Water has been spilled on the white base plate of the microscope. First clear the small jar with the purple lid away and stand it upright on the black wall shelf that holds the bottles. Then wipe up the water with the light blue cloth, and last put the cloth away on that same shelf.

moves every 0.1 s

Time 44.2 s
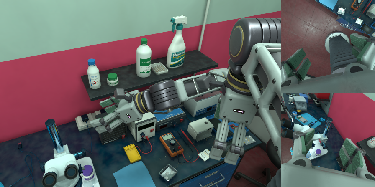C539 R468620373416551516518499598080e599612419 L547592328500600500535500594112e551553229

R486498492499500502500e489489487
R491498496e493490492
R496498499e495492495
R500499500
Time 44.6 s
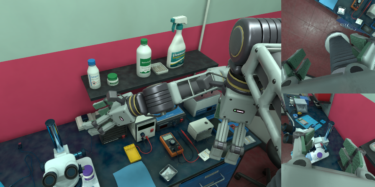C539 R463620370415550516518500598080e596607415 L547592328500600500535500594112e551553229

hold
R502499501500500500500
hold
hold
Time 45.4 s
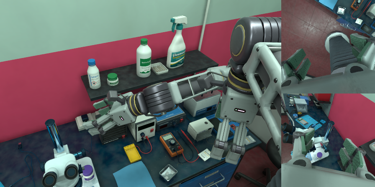C539 R463620370415550516518500598080e596607416 L547592328500600500535500594112e551553229

R502498501
hold
hold
R501500500 L502500501
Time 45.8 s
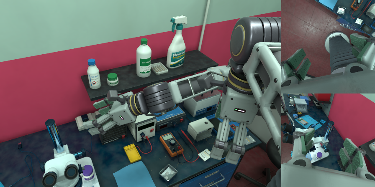C539 R463620371415550516518500598080e596607416 L547592328500600500535500594112e551553229

R502504500e499506497 L502504501e499506502
R502508500e499511498 L502509500e499512502
R502513500e499516498 L501513500e499517501
R501515500e499518498 L501516500e499519502
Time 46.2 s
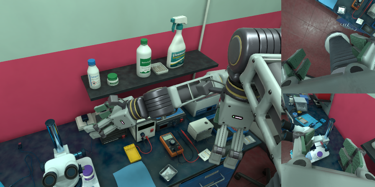C539 R463625370415550516518500598080e596611416 L547597328500600500535500594112e551557229

R501519500e499521498 L501519500e499521502
R501523500e499523498 L502523500e498524501
R502523500e499523498 L502523500e498524501
R502521500e499522498 L501521500e498523502
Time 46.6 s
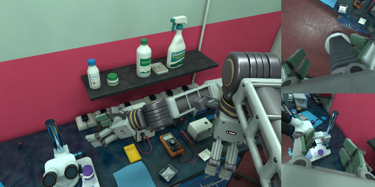C539 R463636370415550516518500598080e596621416 L547608328500600500535500594112e551567229

R501518501e499520498 L501519501e499521502
R501517500e499520498 L502518501e499521502
R502518500e499521498 L502518500e499521502
R502517500e499520498 L502518500e499521502
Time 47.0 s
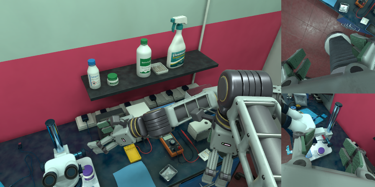C539 R463644370415550516518500598080e596630416 L547616328500600500535500594112e551576229

R501518501e499520498 L501518500e499521502
R501519500e499521498 L501519500e499522502
R501520500e499522498 L501520500e499523502
R502518500e499522498 L502519500e499522502
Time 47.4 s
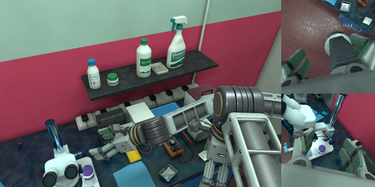C539 R463654370415550516518500598080e596639416 L547626328500600500535500594112e551585229

R502518500e499521498 L502519501e499521502
R501518500e499521498 L502518501e499521502
R501519501e499521498 L501519500e499522502
R501519501e499522498 L501520500e499523501
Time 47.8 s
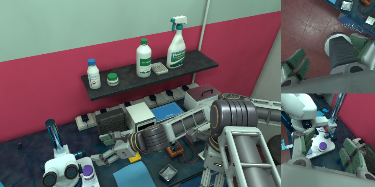C539 R463663370415550516518500598080e596648416 L547635328500600500535500594112e551594229

R502521500e499523498 L501522500e498524501
R502520500e499522498 L501519500e499522502
R501519500e499521498 L501519500e499521502
R501518500e499520498 L502519500e499521502
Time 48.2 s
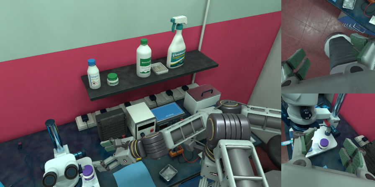C539 R463673370415550516518500598080e596658416 L547645328500600500535500594112e551604229

R501519500e499521498 L502519500e499522502
R501520501e499522498 L501520500e499523502
R501520500e499522498 L501520501e499523502
R502519500e499522498 L501520501e499523502
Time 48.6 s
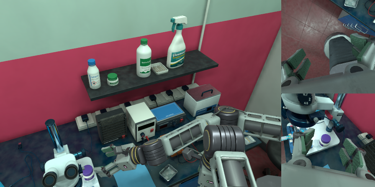C539 R463682370415550516518500598080e596667416 L547654328500600500535500594112e551613229

R502518500e499522498 L501519500e499522502
R501516501e499521498 L501516500e499521501
R501512500e499517498 L502511500e500517502
R501507500e499511498 L502507500e500512502
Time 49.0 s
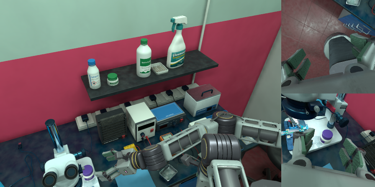C539 R463689370415550516518500598080e596676416 L547661328500600500535500594112e551622229

R502502500 L501503500
hold
hold
hold
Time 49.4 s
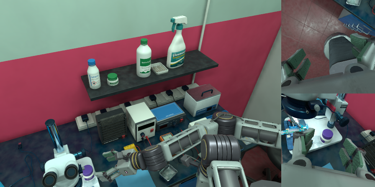C539 R464689370415550516518500598080e596677416 L547661328500600500535500594112e551623229

hold
R497502501
R492505502
R484510503
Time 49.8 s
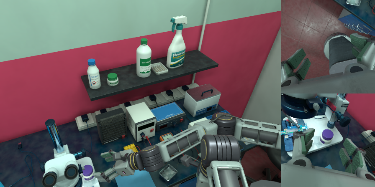C539 R460692371415550516518500598080e595677414 L547661328500600500535500594112e551623229

R477514505
R473517505e489494477
R472517506e487491473
R475513506
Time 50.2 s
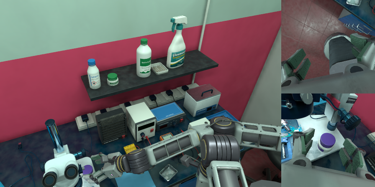C539 R448700373415550516518500598080e590675405 L547662328500600500535500594112e551623229

R480512504
R485508503
R489505502
R494502502
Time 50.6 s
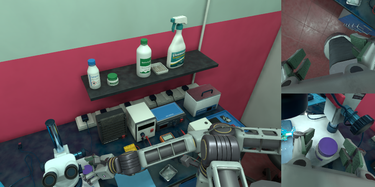C539 R441704374415550516518500598080e587674395 L547661328500600500535500594112e551623229

R498501501
L502499501
hold
R502498501500499500460
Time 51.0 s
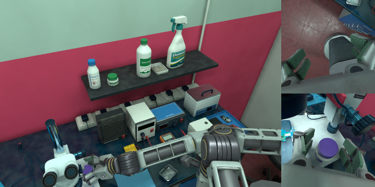C539 R440704375415550515518500598079e587674393 L547662328500600500535500594112e551623229

R502498501500499500460
R502498500500500501460
hold
hold
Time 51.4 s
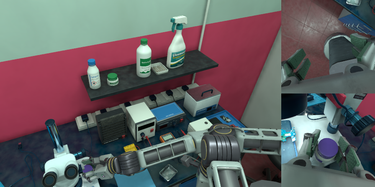C539 R440704375415550515518500598052e587674393 L547662328500600500535500594112e551623229

hold
hold
hold
hold
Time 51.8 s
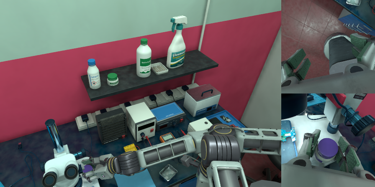C539 R440704375415550515518500598052e587674393 L547662328500600500535500594112e551623229

hold
R502497500
R503494500500500500500
R506488500
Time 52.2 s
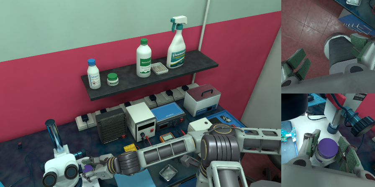C539 R440703374415550515517500598052e587674394 L547662328500600500535500594112e551623229

R511484500
R517480499
R523477496
R529474495
